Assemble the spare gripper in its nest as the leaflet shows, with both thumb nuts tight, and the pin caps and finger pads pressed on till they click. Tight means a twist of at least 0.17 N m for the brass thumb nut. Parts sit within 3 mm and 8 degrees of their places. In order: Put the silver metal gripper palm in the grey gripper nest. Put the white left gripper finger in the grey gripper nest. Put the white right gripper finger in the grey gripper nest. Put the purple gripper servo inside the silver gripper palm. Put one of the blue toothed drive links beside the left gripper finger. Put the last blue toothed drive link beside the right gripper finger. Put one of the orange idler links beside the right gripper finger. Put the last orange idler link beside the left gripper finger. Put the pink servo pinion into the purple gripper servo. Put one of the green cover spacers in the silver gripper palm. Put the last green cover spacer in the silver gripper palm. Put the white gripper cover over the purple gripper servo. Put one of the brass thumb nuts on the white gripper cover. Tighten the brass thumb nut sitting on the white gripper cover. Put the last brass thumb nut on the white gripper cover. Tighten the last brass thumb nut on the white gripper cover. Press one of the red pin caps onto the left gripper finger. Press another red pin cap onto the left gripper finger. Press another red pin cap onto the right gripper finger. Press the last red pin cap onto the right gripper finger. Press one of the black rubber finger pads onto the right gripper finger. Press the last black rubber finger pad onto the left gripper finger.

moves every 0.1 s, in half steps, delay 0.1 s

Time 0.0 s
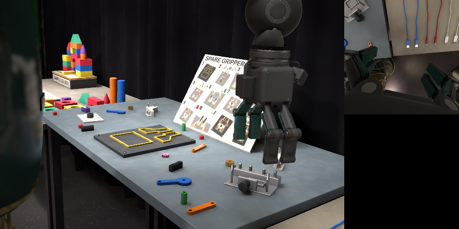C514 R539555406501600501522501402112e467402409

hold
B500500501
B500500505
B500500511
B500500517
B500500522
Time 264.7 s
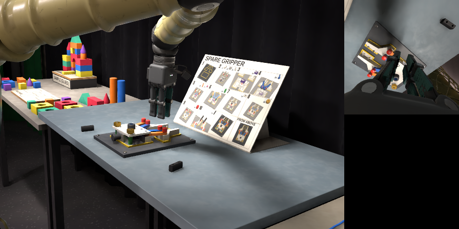C514 R493572534492600506447501415018e510484419

R524500389508514512534e449566355
R524504389508516514500e440572359
R526512393506514511504e436576372
R522536415504512509500
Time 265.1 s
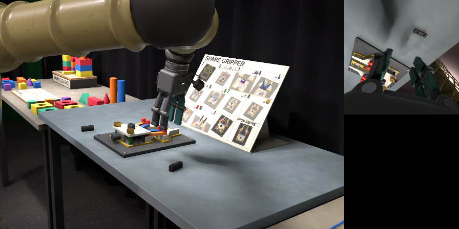C514 R498572510484598514438502422058e499498386

R513560439503508507500
R508566469501504504500
R502556490
R500538498
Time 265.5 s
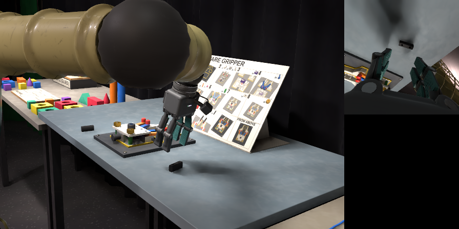C514 R501584498481596518434501425060e490510371

R498522500
R500510500
hold
hold
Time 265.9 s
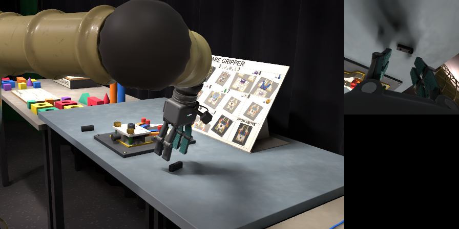C514 R501589498481597518434501425060e490511372

R498500502
hold
hold
hold
R500512498
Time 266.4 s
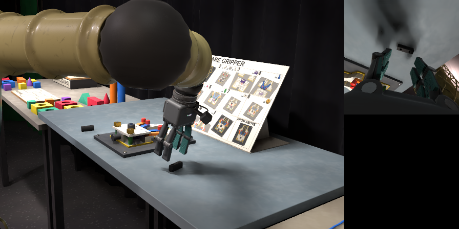C514 R501589498481597518434501425060e491510372

R501524496
R498526498
R498520500
hold
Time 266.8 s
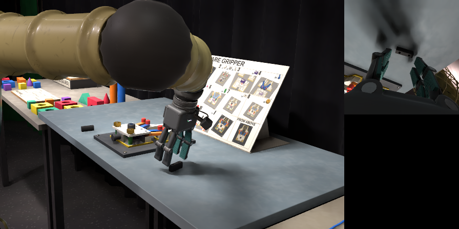C514 R501593498481597518434501425060e491511372

hold
R500498500498500500490
hold
R500500502
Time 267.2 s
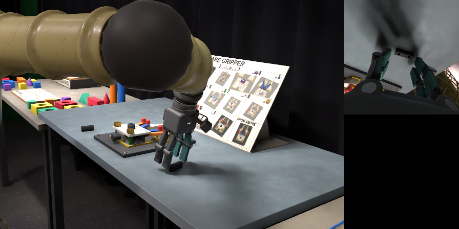C514 R501594497481597517434500425060e491511373

hold
hold
R498500500500500500460
R498500502500500500460
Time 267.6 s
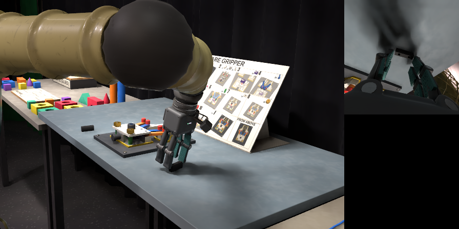C514 R501594498481597517434500425046e491511373

R498498502500500500490
R500500500500500500490
R500500500500500500490
R500500500500500500490
